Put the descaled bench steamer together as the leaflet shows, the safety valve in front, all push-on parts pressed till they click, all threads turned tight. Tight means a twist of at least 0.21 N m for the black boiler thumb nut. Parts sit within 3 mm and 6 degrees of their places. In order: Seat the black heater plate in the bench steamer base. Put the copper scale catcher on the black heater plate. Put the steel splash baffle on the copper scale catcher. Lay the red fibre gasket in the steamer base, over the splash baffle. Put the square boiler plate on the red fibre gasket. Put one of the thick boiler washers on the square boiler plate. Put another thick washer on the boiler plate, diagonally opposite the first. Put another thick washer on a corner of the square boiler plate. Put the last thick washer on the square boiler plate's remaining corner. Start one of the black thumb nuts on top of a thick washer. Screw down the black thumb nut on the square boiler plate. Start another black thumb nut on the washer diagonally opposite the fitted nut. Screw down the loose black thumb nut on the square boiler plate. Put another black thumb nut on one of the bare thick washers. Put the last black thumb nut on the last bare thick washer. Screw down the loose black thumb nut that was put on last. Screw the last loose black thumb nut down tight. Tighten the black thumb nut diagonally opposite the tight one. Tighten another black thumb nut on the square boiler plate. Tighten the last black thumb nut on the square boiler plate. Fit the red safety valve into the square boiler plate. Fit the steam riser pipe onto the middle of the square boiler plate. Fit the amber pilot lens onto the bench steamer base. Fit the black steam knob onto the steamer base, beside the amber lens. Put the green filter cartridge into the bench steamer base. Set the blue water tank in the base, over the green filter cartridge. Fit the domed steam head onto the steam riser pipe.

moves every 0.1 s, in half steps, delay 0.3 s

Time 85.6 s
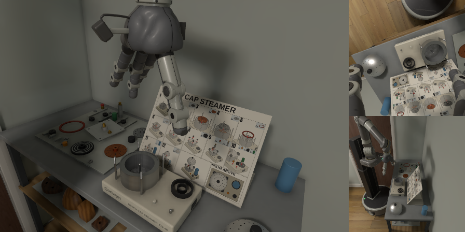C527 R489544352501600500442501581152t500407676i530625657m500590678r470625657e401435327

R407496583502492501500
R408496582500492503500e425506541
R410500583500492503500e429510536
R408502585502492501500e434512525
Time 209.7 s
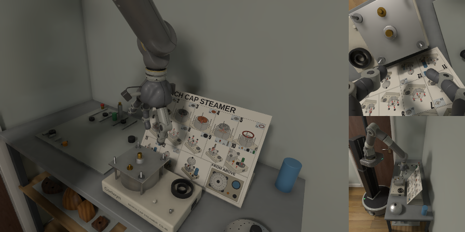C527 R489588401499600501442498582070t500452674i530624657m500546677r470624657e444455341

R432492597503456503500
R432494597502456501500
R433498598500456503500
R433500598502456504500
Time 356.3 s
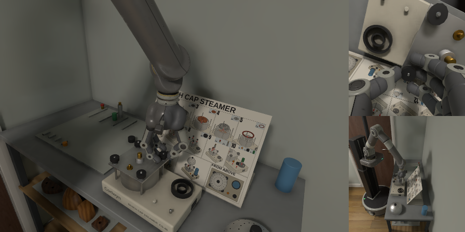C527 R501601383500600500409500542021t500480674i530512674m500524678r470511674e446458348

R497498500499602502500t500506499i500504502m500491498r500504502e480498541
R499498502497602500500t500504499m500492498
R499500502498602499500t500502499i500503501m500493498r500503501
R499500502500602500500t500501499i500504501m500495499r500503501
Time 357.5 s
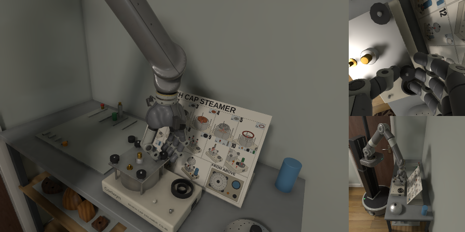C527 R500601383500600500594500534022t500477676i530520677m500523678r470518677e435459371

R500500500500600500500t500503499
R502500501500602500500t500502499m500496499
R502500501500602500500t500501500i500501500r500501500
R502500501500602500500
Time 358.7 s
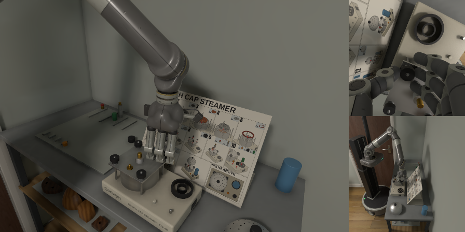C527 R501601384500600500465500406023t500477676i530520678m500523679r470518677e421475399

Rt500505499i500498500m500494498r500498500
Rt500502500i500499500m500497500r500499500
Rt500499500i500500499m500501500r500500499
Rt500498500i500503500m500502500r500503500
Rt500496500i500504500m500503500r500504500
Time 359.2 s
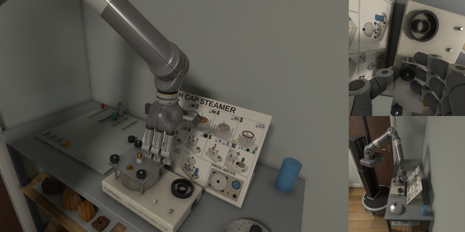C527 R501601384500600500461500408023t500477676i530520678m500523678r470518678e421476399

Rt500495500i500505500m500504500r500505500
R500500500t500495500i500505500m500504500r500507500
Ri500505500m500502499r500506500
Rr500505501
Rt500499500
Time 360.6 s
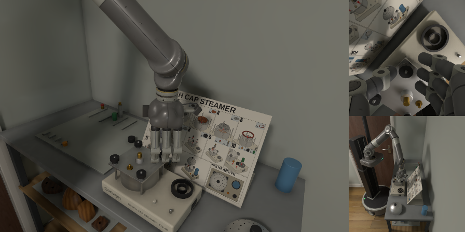C527 R501599383500600500530500405035t500470676i530528678m500528678r470528678e425466388

R502500501500400500500e520484465
R502500501500398500500
R499500502502398501500
R498498499502400501500
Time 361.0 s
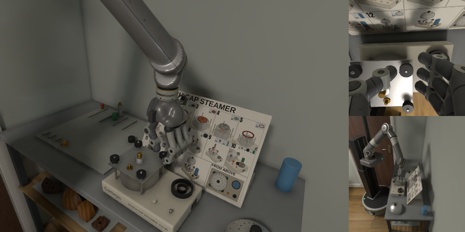C527 R501599383500600500589500454035t500470676i530528678m500528678r470528678e429461379

R500498500500400500500
R500500500500400500500
R499500502500400500500
R500500500500400500500e514494472
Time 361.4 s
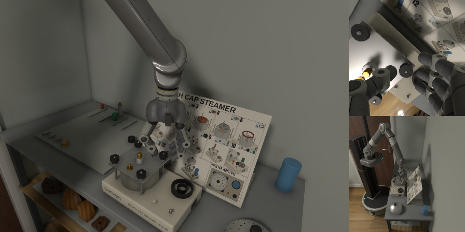C527 R501598383500600500596500529035t500470676i530528678m500528678r470528678e434458370

R500500500500400500500
R499500502500400500500
R498500499500398500500
R498500499500398500500
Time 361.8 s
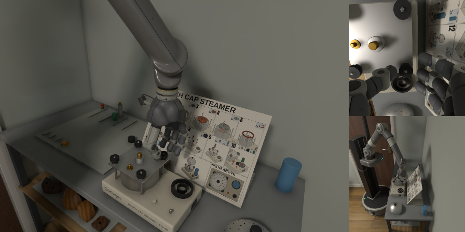C527 R501598384500600500548500588035t500470676i530528678m500528678r470528678e437457363

R500500500500400500500
R500500500500400500500
R498502499500400500500
R498504499500400500500e515504476
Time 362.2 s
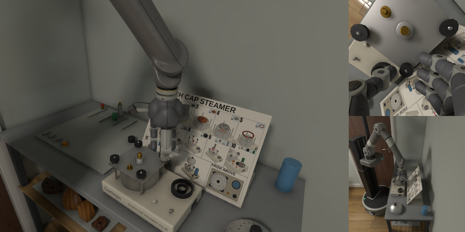C527 R501598384500600500472500596035t500470676i530528678m500528678r470528678e441456355

R500508500500400500500
R500514500500400500500
R501512498500422500500
R500506500500462500500
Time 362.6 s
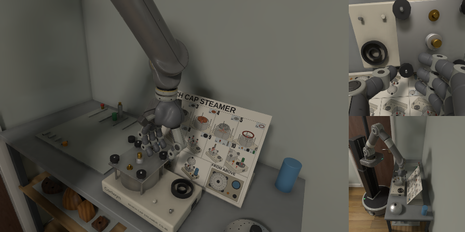C527 R500599384500600500413500549035t500470676i530528678m500528678r470528678e444457349

hold
hold
hold
Rt500505500i500496500m500496500r500494500
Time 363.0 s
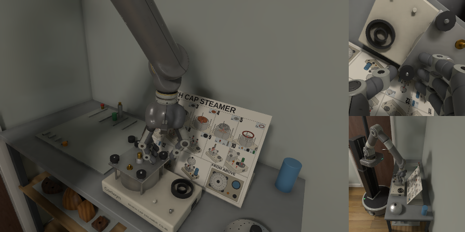C527 R500601384500600500400500505035t500470676i530528678m500528678r470528678e447458346

hold
Rt500505500i500496500m500496500r500494500
Rt500504500i500496500m500496500
Rt500501500i500501501m500500501r500499500
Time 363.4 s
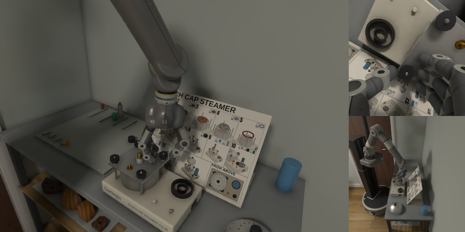C527 R500601384500600500400500505032t500472676i530526678m500527678r470525678e447458346

Rt500506498i500499500m500499500r500497499
Rt500512495i500496498m500495498r500494497
R498500499t500515494i500494497m500493497r500493497
Ri500494498
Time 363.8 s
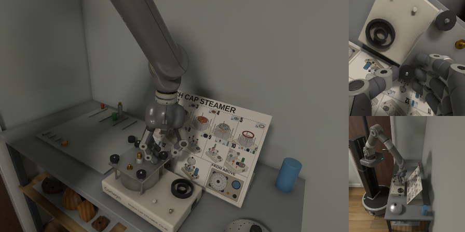C527 R501601384500600500400500506026t500475676i530524678m500524678r470521678e447458346

Rt500514495m500493498r500497499
R497498497500524500500m500492498
R500498497502564501500t500514495i500498500m500491498r500497500
R500498497502594501500
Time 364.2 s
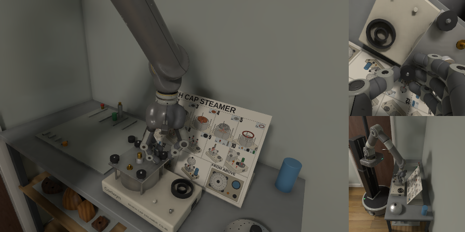C527 R501601383500600500400500506022t500478675i530518675m500523677r470514675e447458346

R497498497500602500500t500511496m500490497
R496498499499604502500t500509498i500500501m500491498r500500501
R496498499499604502500t500506498i500502501m500492498r500502501e479498540
R497498500500602500500t500505498i500503501m500493498r500503501
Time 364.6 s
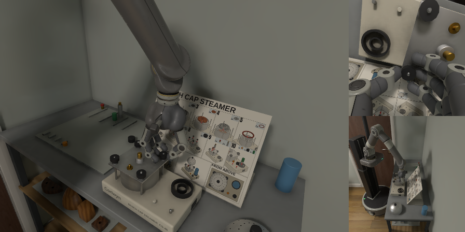C527 R501601383500600501416499554021t500480674i530515675m500525678r470512675e445458351

R497498500498602499500t500503499i500503501m500494499r500503501
R497500500498602499500t500502500i500503501m500495499r500503501
R497500500500602500500t500501500i500503501m500496499r500503501
R497500500500602500500t500501500
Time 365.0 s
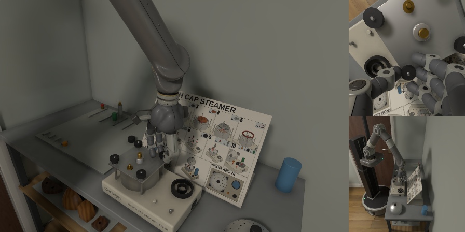C527 R501601383500600501478499598022t500479675i530517676m500524678r470513676e441457358

R499500502499602502500t500501500m500497499r500502501
R499500502499602502500t500500499i500502500
R500500500500600500500t500500499
R500500500500600500500r500501500e479510543
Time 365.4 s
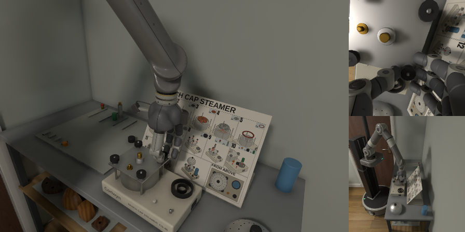C527 R500601383500600500553500585023t500478676i530520677m500524678r470516677e437458366

R500500500500602500500t500502500i500499500m500496499
R499500502498602499500t500505499i500498500m500494499r500498499
R500498500498602499500t500508498i500496499m500493498r500496499
R502500501500600500500r500497499
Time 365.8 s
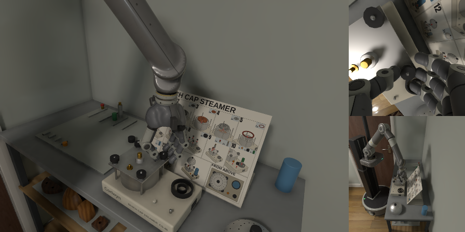C527 R500601383499600501597500523024t500477675i530522677m500524678r470518678e433460374

R502500501500600500500t500506498m500494498
R502500501500600500500t500504499i500501501m500495499r500501500
R503500500500602500500t500502500m500496499
R503500500499602502500i500502501r500502501e477532548
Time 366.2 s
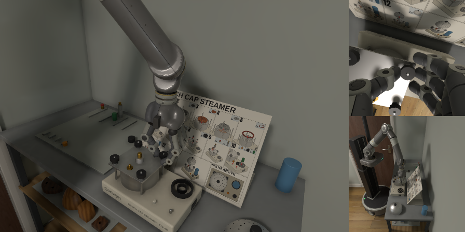C527 R500601383500600500585500448022t500478676i530518677m500523678r470515677e429464383

R503500500499600502500t500501500m500497499
R503500500500600500500
R501500498498600499500i500501500r500501500
R501500498498578499500
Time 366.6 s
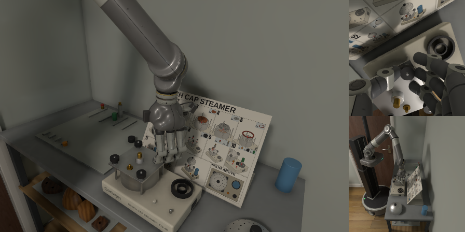C527 R500601384499600500524500403023t500477676i530520678m500523678r470516677e424471393

R500500500500536500500t500501499i500501500m500498499r500501500
hold
R500500500500500500500
R500500500t500502499m500497499
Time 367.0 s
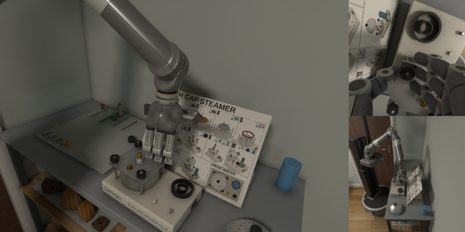C527 R501601384500600500461500408024t500477676i530521678m500524678r470517678e421476399

Rt500504499i500499500m500496499r500499500
Rt500502500m500498500
Rt500499500i500501500m500501500r500501500
Rt500498500i500502500m500502500r500502500
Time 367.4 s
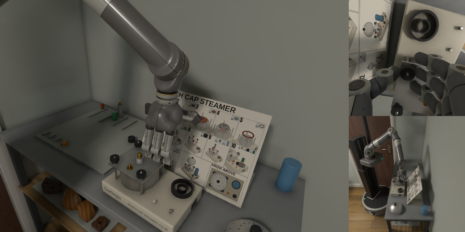C527 R501601384500600500460500408024t500477676i530521678m500524678r470517678e421476400

Rt500497500i500504500m500503500r500504500
Rt500496500i500505500m500504500r500505500
Rt500495500i500505500m500504500r500509500
Rm500501500
Ri500502500
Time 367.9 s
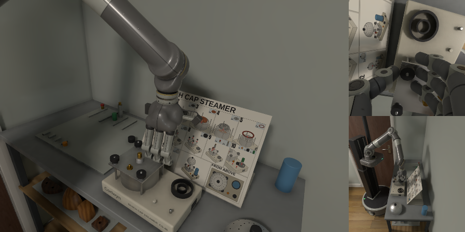C527 R501601384500600500461500408030t500474676i530524678m500527678r470520678e421476399

hold
hold
R498496499500476500500
R498490496500434500500
R500486494500408500500
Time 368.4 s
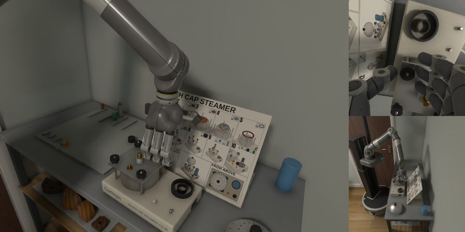C527 R501601384500600500461500408035t500470676i530527678m500528678r470527678e421476399

R503488497500400500500
R502492501500398500500
R502496501500396500500e520472459
R500498500500398500500
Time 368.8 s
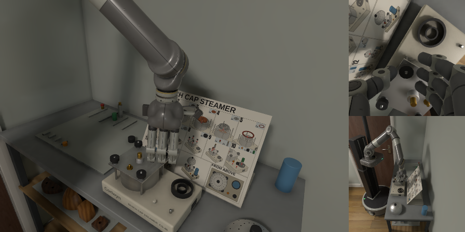C527 R501599383500600500512500401035t500470676i530528678m500528678r470528678e424468391

R500498500500398500500
R500500500502398501500
R500500500502398501500
R500498500500398500500
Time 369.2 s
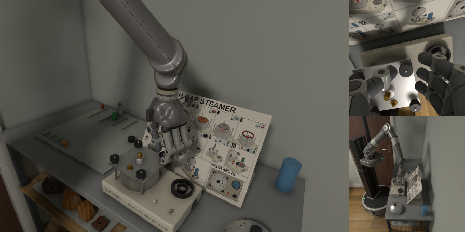C527 R501598383500600500579500438035t500470676i530528678m500528678r470528678e428462382

R500498500500398500500
R499500502500398500500
R500500500500398500500e515492471
R500500500500400500500
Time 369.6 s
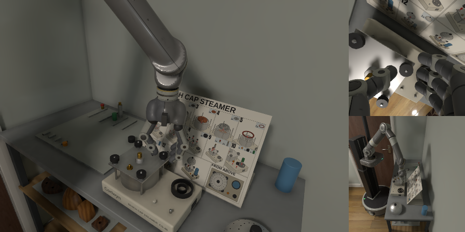C527 R501598383500600500599500513035t500470676i530528678m500528678r470528678e433459372

R499500502500400500500
R500500500500398500500
R500498500502398501500
R498498499502398501500
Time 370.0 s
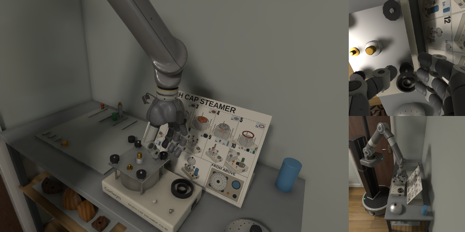C527 R501598384500600500561500579035t500470676i530528678m500528678r470528678e436457365

R498500499500398500500
R498500499500398500500
R500500500500398500500e512500474
R500502500500398500500
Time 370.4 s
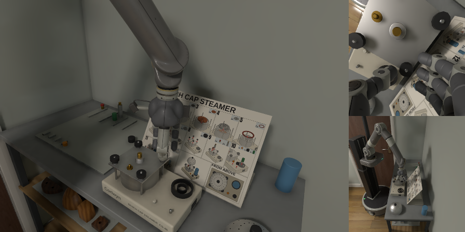C527 R501598383500600500487500599035t500470676i530528678m500528678r470528678e440456357

R497506500500398500500
R498510499500398500500
R501514498502398501500
R501510498502422501500
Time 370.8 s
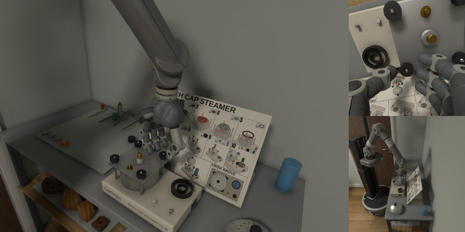C527 R500598383500600500421500561035t500470676i530528678m500528678r470528678e443456351

R500504500500464500500
hold
hold
hold
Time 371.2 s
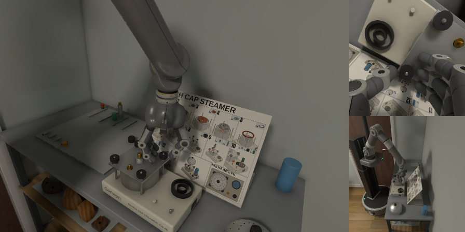C527 R501601383499600500400499501035t500470676i530528678m500528678r470528678e447458346

Rt500506500i500495500m500494500r500496500
hold
R500500500m500494499r500496500
Rt500501499i500496500r500496500
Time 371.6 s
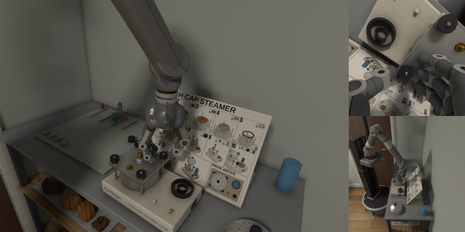C527 R500601383499600500400499500034t500470676i530528678m500528678r470528678e447458346

Rt500505498i500499500r500499500
Rt500512496i500496499m500494499r500497499
Rt500518493i500493497m500491497r500494497
Rt500518493i500493497m500490497r500493498
